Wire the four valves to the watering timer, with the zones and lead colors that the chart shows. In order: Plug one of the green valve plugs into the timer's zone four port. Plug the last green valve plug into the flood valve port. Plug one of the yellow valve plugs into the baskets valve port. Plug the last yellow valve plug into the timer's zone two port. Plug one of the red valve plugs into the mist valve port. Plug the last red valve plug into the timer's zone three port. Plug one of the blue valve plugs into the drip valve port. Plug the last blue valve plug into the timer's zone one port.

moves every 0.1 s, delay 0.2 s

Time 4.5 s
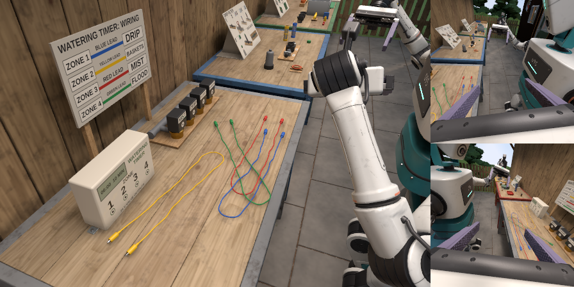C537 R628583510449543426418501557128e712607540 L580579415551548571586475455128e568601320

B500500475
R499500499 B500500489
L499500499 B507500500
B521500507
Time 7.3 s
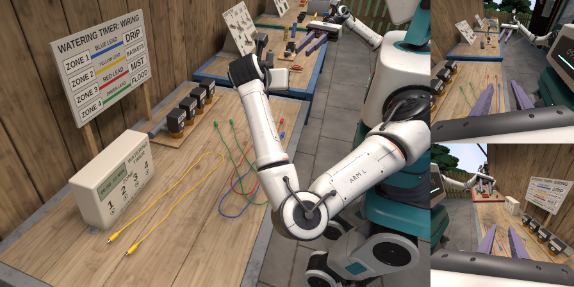C537 R572600528430532436433503575034e685612553 L539599451536553577593481469034e537608342

R451529509499519501500 L477535533499491504500
R454529509500519499500 L477535533498490504500
R459528509501520498500 L478535533498490504500
R466524509502519498500 L479532530499491504500
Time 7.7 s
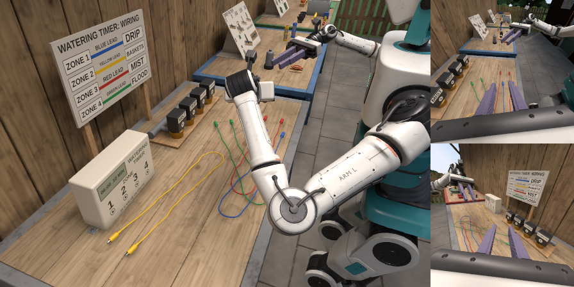C537 R551613530416531456455504589034e681610555 L529615465523556579597485482034e536614350

R473519507502516497500 L481529527499492503500
R476517506502515495500 L480529528498492503500
R476518507501517494500 L479532531498491503500
R477518508501518493500 L478535532498491503500
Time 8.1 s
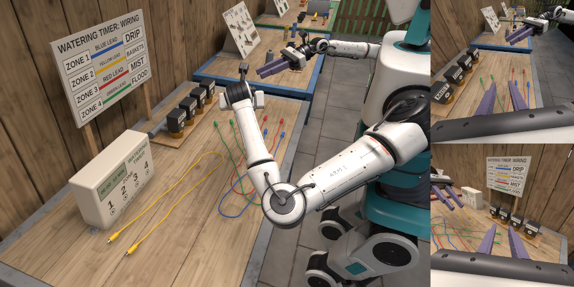C537 R538623533409537479479503598034e672610558 L520629478511559580599490494034e535618359

R481516508501518492500 L477536532497491504500
R484514508501518491500 L477535532497490504500
R486514507501517491500e459515491 L477534532498490503500
R489513506500517490500e460509492 L478533531498491503500
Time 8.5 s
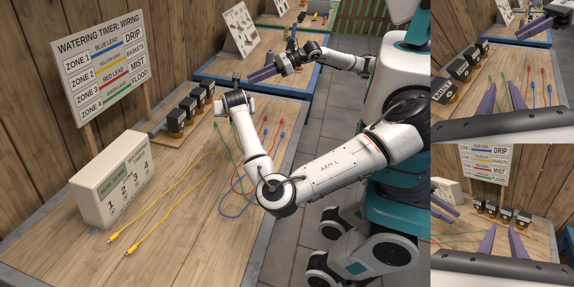C537 R529630536412548504506503600034e655625553 L511645493498563578600495507034e535623371

R491512505499517490500e459508490 L479532529497491503500
R492511504498516490500 L483526524498492503500
R493511504497515490500 L488518517499494502500
R495509503498512492500 L492510509
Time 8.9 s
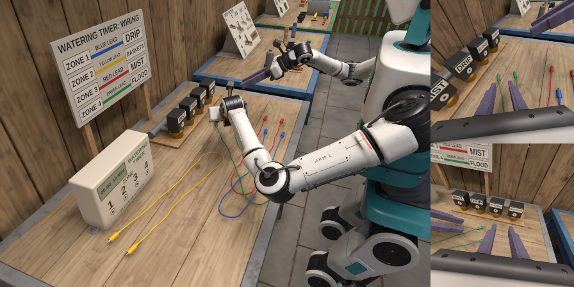C537 R524635539424560524531501595034e638628548 L502658505486565574598499519034e536626385

R497506502499508494500
R499503501499505496500 L499500501500499501500
R499501500
hold
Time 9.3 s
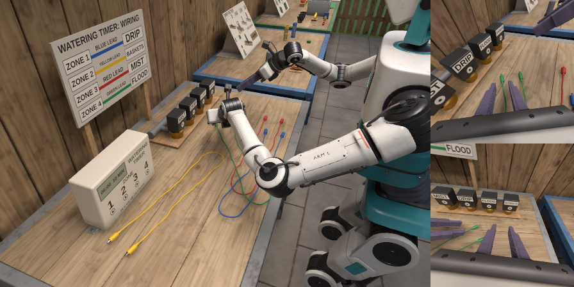C537 R522638539434568533544500590034e627628545 L500661507483565574597500522034e537627388

R500500500
hold
L499502504
L497507511
L496511519
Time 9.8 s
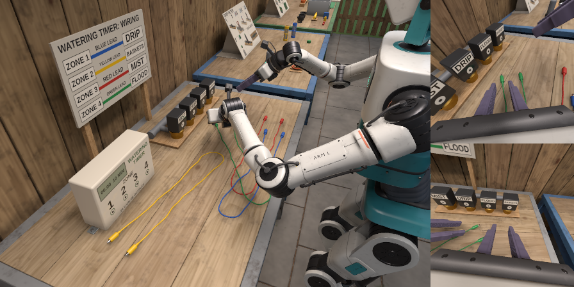C537 R522638539434568533544500590034e627628544 L500661508483565574597500523034e537627388

L495516524
L496517522500499500500
L497514514
L498509506
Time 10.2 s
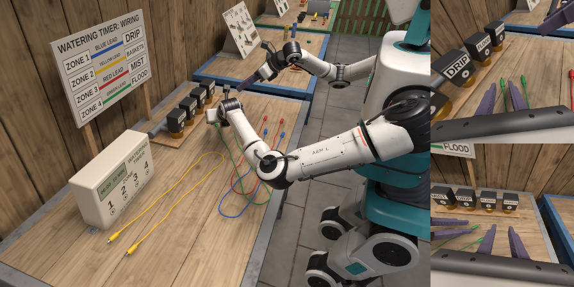C537 R522638540434568533544500590034e627628544 L498667517483566574597500522034e539626399

hold
hold
L500500500500500500466
hold
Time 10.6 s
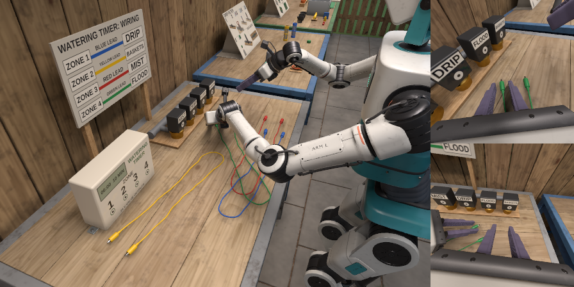C537 R522638539434568533544500590034e627628544 L497670519483565574597500523034e540627401

hold
hold
hold
hold
L500499500
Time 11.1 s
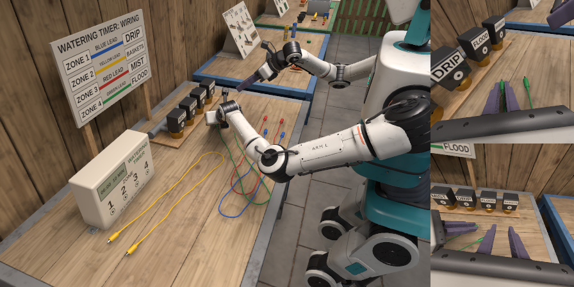C537 R522638540434568533544500590034e627628544 L497670519483565574597500523013e540626401

L500491500500499500500
L499482499500498500500
L496472494500495500500
L494466488500492500500
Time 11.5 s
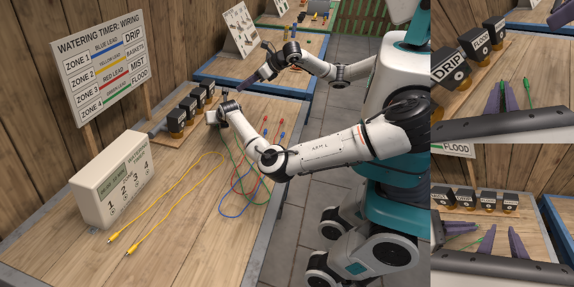C537 R522638540434568533544500590034e627628544 L497667519482565573597500524013e539626400

L493473484500491500500
L494485485500493500500
L497495492500496499500
hold
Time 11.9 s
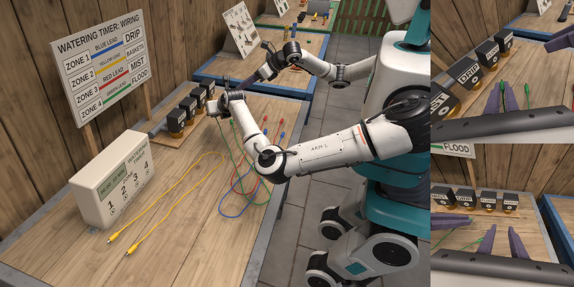C537 R522638539434568533544500590034e627628544 L495655513473565571594500535013e536624395

hold
hold
hold
L497498492500498500500
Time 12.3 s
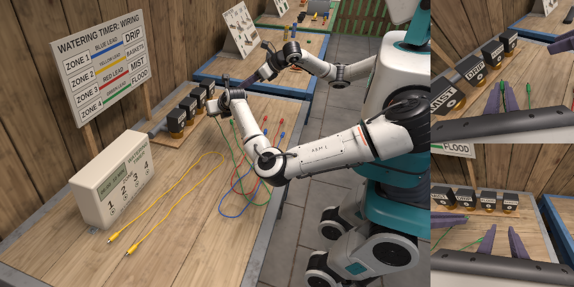C537 R522638540434568533544500590034e627628544 L494655512472566570593499537013e536624395

L493497483500496500500
L489496470500493500500
R500500499500501500500 L485494460500489500500
R499503497500504500500 L482492454499487500500
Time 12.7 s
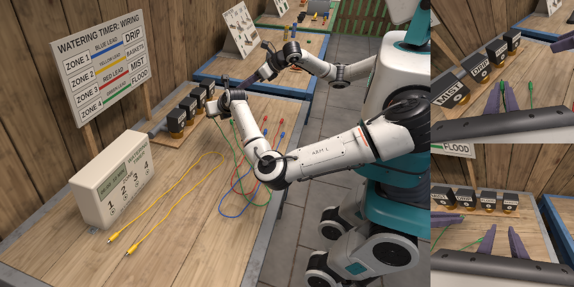C537 R522638540434568533544500590034e627628544 L492653505468565568590500543013e536625389

R498506493500507500500e490499496 L482493451499487500500
R496509489500511500500e483493497 L481494449500487500500
R495512485500515500500e475482500 L481495449500486500500
R495515482500518500500e469474500 L481497449500487500500
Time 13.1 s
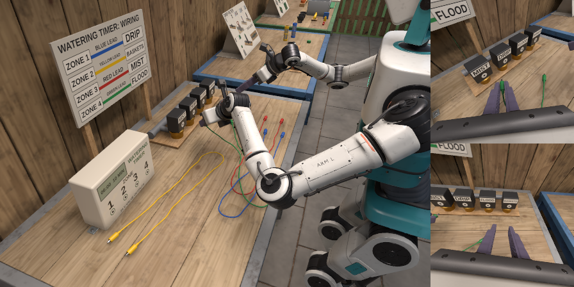C537 R521641537438568539554500584034e623627543 L484650483454565560580500560013e536626373

R496515483500519500500e465475493 L481499449499487500500
R495515482499519500500e464482483 L481502448499487500500
R495516481499519500500e464487476 L481504449500488500500
R496516480500519499500e465489472 L482505449500488500500
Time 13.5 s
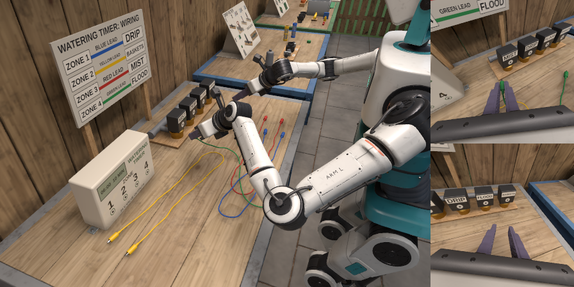C537 R519648529451568555575500566034e608617539 L476650460443566550566500575013e539625358

R496515480500519499500e467489469 L482507449500488500500
R496515480499519500500e469488467 L481508450500488500500
R496516479499518500500e472489464 L480510453499489500500
R496515480500517500500e476492461 L474515465499489500500
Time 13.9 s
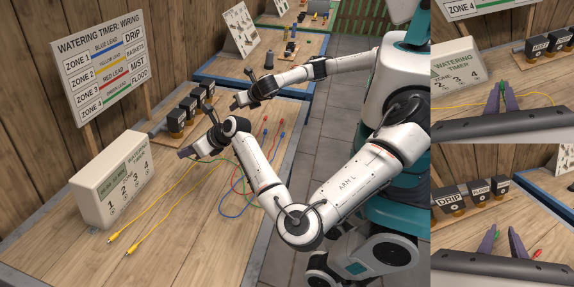C537 R517655520470568567591500540034e593612525 L468652437435565539551500586013e544623345

R497513482500516500500e480492462 L469519478500489500500
R498511486499513500500e486493469 L474518492500492500500
R498506491499508501500e490495479 L483512501500495501500
R499503495500504501500 L492505503
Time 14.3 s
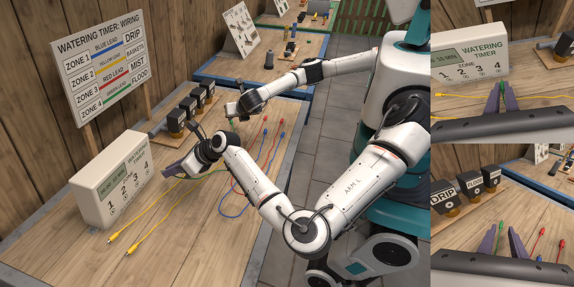C537 R516660512488568573599499517034e584609509 L456660426430566529538500593013e545624345

R500501499500501500500
R500500500
hold
L499500501
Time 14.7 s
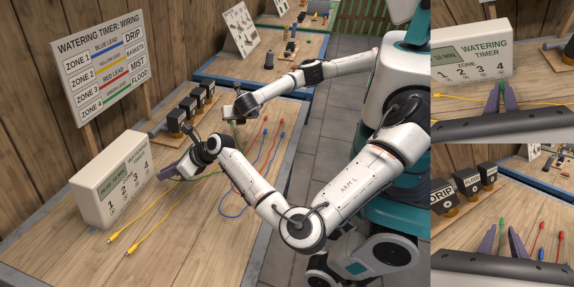C537 R516661511490568573599500513034e583608506 L454661427429565527536500593013e544626347

L492500504
L486500507
L485500507
L487500506
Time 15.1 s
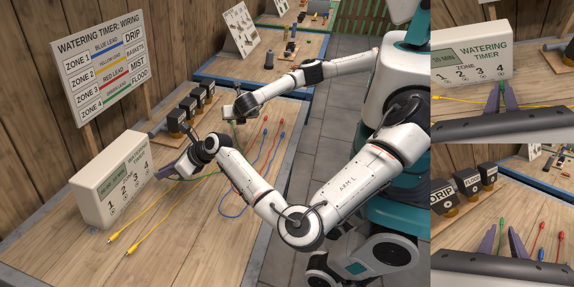C537 R516661511490568573599500513034e583608506 L451661428429565527536500593013e543626350

L490500504
L491499504
L490499505
L489499505
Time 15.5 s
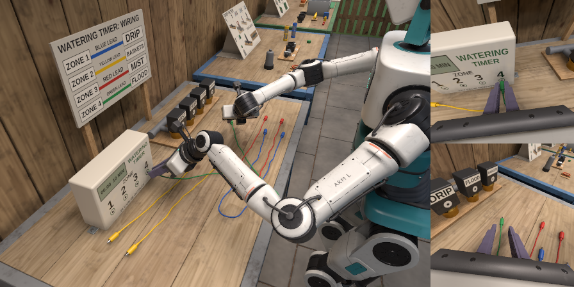C537 R516661511490568573599500513034e583608506 L446661430430566527536500593013e541625354

L493499503
L497498501
L500498500501500501500
L502498500
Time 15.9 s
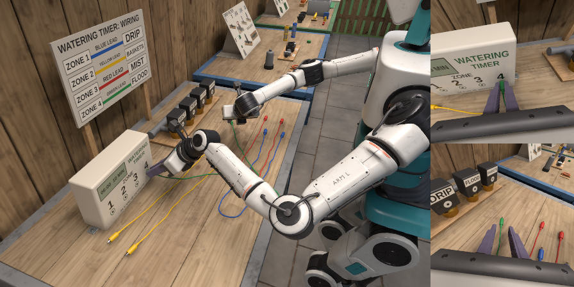C537 R516661511490568573599500513034e583608506 L445662430430566527536500593013e540625355

L502498500
L502498500
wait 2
R499504508e500497504 L501498500
R497508517500499500500e501494510 L500498501
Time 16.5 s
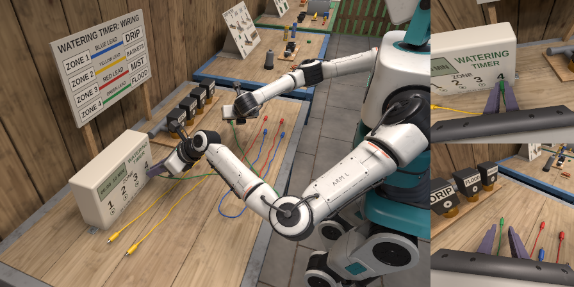C537 R516661511490568573599500513034e583608506 L445662430430566527536500593013e540625355

R496513523e501493512
R495516525e501492511
R496516519e501494506
R498512510e500495502
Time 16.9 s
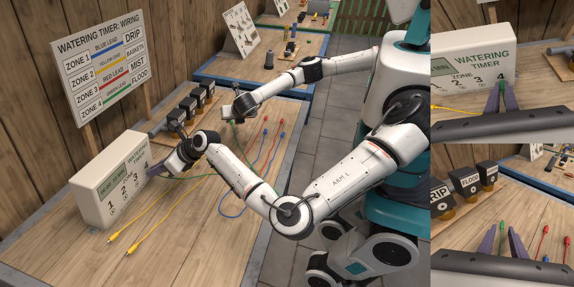C537 R514666519490568573599500514034e583605510 L445662430430566527536500593013e540626355

R500506504
R500502501
hold
R500500500500500500466 L500498501500500501515
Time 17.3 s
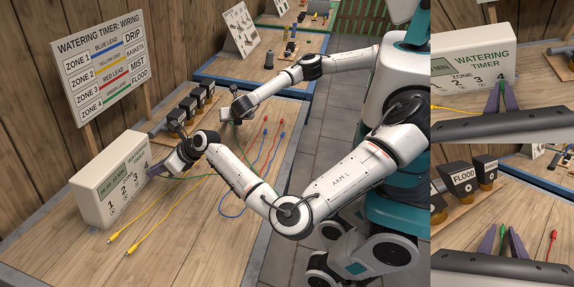C537 R513670523490568573599500514034e583604510 L445662430430566527536500593013e540625355

L500498501500500501513
hold
hold
hold
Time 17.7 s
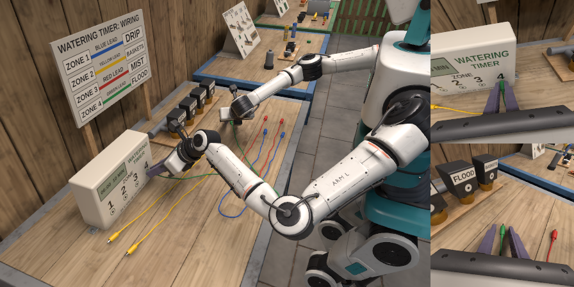C537 R513670523490568573599500514031e583604510 L445661431430566526536500593018e540625355

hold
R500498499500499500500 L500501499500500500508
R500491500e499490505 L503495498
R499482502500498500500e500480511 L508487496
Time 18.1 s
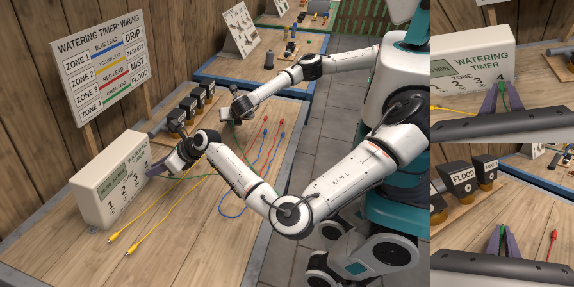C537 R513670523489568573599500514013e583604511 L445661431429566527536500593026e540625355

R497471507500494500500 L513477494
R495466512500491500500 L518470492500500499500
R494473515499491500500 L525471491
R495486513500493499500 L528477489499500498500
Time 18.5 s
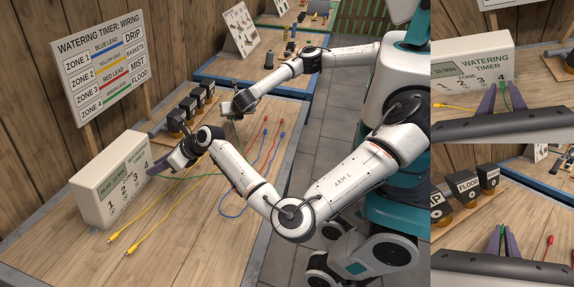C537 R512660525484567572598500522013e584595519 L450653429429565527536500593034e541623350

R497495508500496500500 L524486490499500497500
L516492493
R499499500500500500500 L508497496499500498500
hold
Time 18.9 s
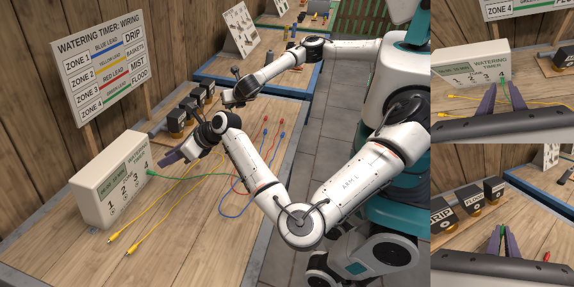C537 R511655530478568570595500530013e586592524 L460644425431567527536500593034e542620343

R500500500
L500501501500500500500
hold
R500500500
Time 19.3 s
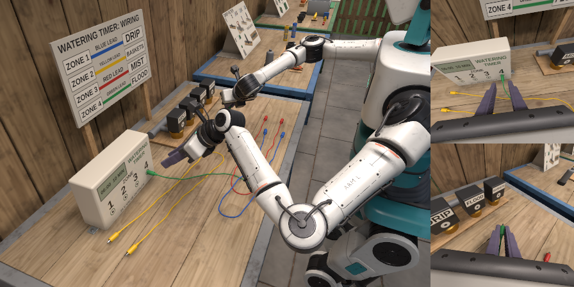C537 R510654530478568570595500530013e586592524 L462644424432568526536500593034e542619343

R499499500500497500500
R498497501500494500500
R497494502500489500500
R496492502500485500500
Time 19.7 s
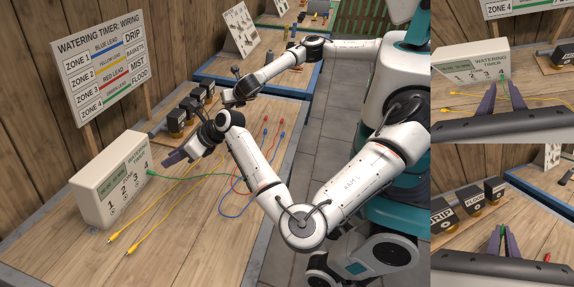C537 R510654530476568569594500533013e587591526 L462644424432568526536500593034e542619343

R495491502500483500500
R495491502500482500500
R495492501500482500500
R495493501500482500500
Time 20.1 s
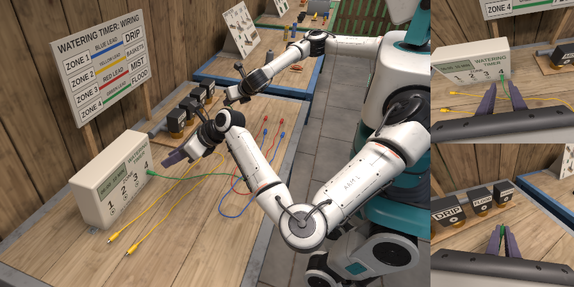C537 R508650530460568562584500554013e593587536 L462644424432568526536500593034e542619343

R495495501500482500500
R495498501500482500500
R495500502500482500500
R493502502499482500500
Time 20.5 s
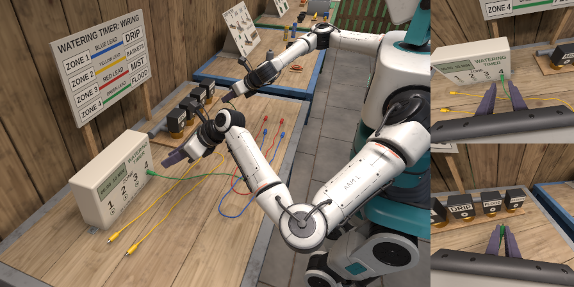C537 R506648531445568549566500575013e602585545 L462644424432568526536500593034e542619343

R485508505499482500500
R478513508500484500500e504502503
R478513508500489500500
R483509505500494500500
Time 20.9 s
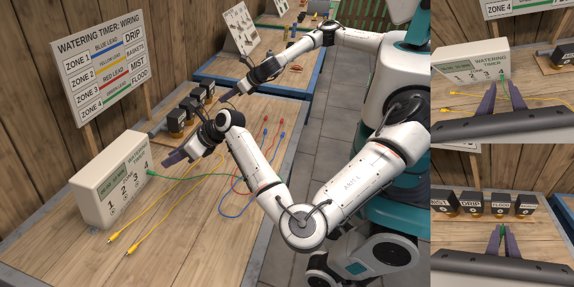C537 R501650533434568532543500590013e607585549 L462644424432568526536500593034e542619343

R491506503
hold
hold
hold
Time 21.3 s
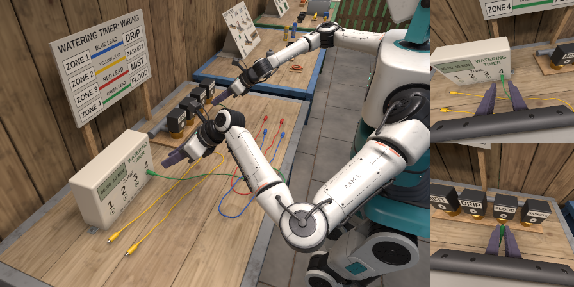C537 R495654534432568526535500593013e606587548 L462644424432568526536500593034e542619343

hold
R492500503
R485500506
R484500506
R486500505
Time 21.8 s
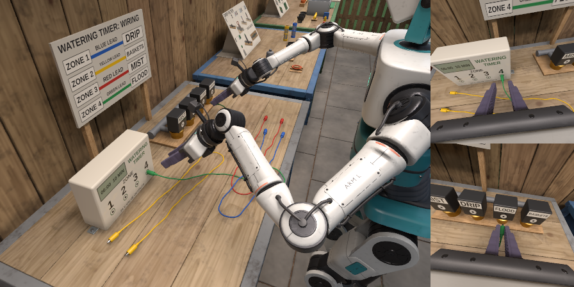C537 R492654535432568526536500593013e604587546 L462644424432568526536500593034e542619343

R489500505
R490499504
R490500505500500501500
R489500505
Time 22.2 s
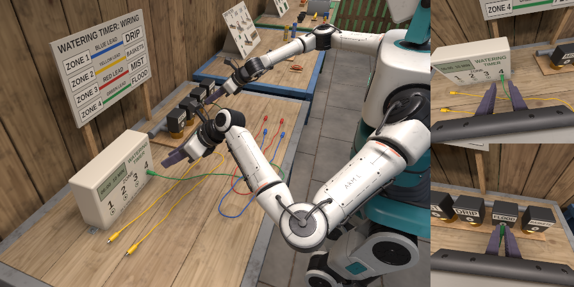C537 R487654537432568526536500593013e601588544 L462644424432568526536500593034e542619343

R493500503 L499501500
R497499502
R500499501
R502499500
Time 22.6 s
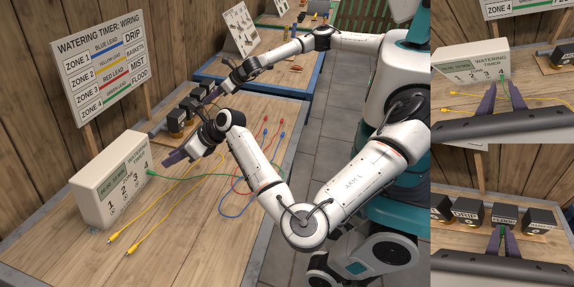C537 R486654538432569526536500593012e600588543 L462644424432568526536500593034e542619343

hold
hold
R501499500500500500522 L508497501500501500500
R500499500 L517494502
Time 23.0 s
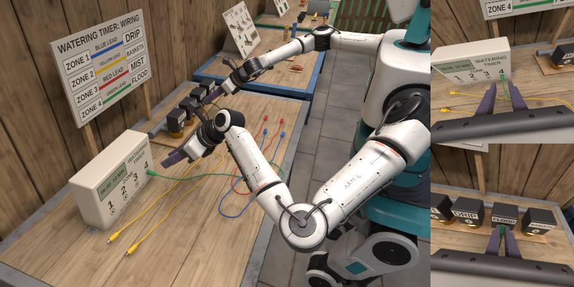C537 R486654538431568526535500594012e601588544 L461644424432568526536500593034e542619343

L526491503500502500500
L532489504500502500500
L528491504500502500500
L519494503
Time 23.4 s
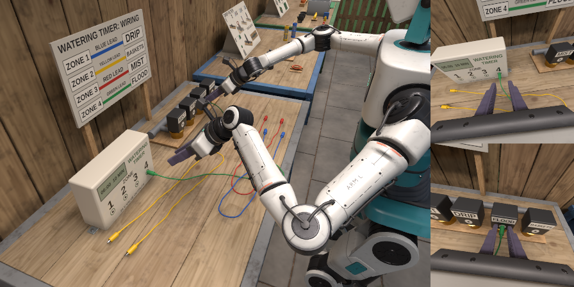C537 R486654538431568526535500594034e601588544 L470641425432568528538500592034e544618340

L510497501500501499500
R500499500
R504493498
R509484496500501500500
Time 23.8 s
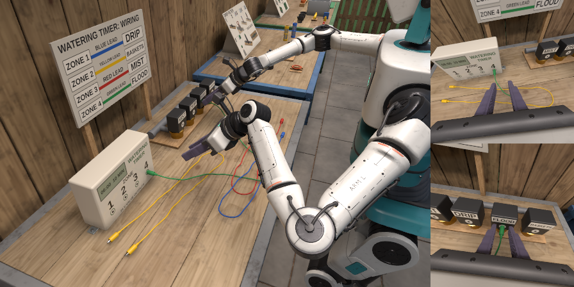C537 R486654538431568526535500593034e601588544 L478638426433568529540500592034e544617339

R517474493500504500500e507482508
R522469489500507500500
R521477487500513499500
R516489487500518499500
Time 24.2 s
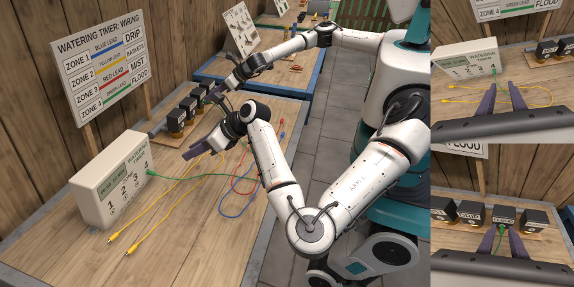C537 R491645535432567529539500592034e604582547 L478638426433568529540500592034e544618339

R514496486500519500500
R514497486500519500500
R514498486500520499500
R514498486500520499500
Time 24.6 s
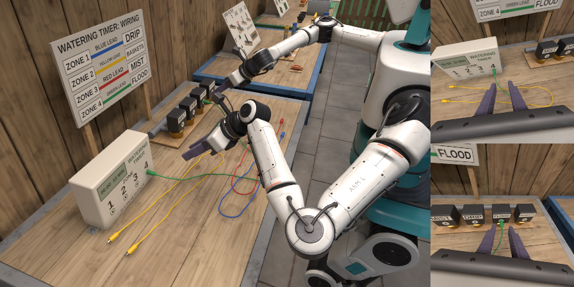C537 R499640529442568545561501579034e598580541 L478638426433568529540500592034e544618339

R513498487501518500500
R513498488501517500500
R510499490500513500500e487498481
R507499493500508500500
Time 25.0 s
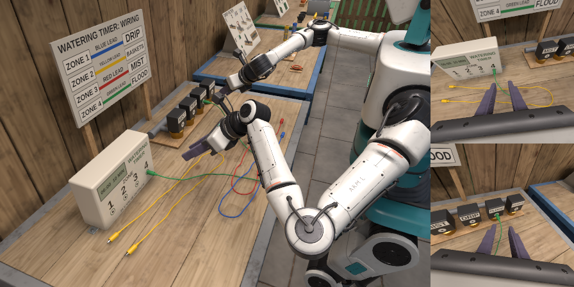C537 R505639524457567560581500558034e589581530 L478638426433568529540500592034e544618339

R503499498500504499500
R501500499
R500500500500500500500
hold
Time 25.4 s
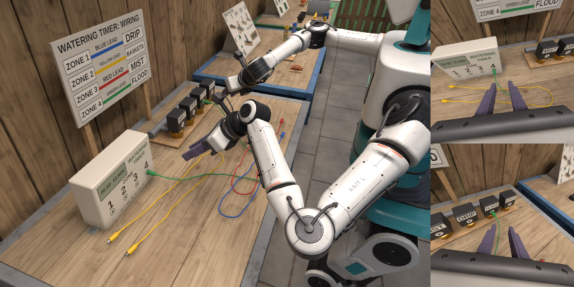C537 R508638521464568564587500549034e587580527 L478638426433568529540500592034e544618339

B500500499
B500500493
B500500480
R500500501 L500500502 B500500466
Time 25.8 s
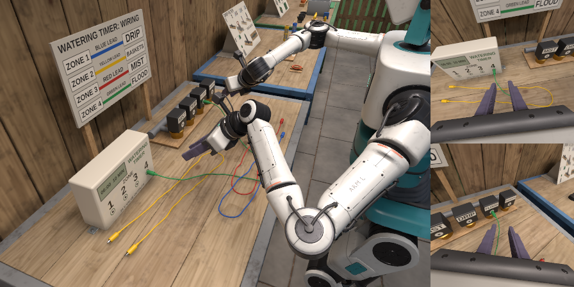C537 R508638522464568564587500549034e588580527 L478638427433568529540500592034e543618340

R501500502 B500500453
B500500443
B500500435
R501500501500501500500 L501500501 B500500430
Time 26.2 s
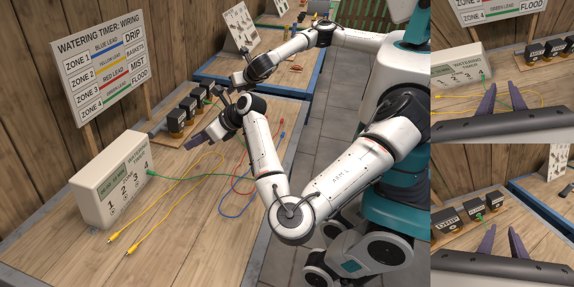C537 R520638537472568568592500538034e603580534 L479638446437568537551500586034e532618354

B500500429
B500500430
B500500434
B500500441
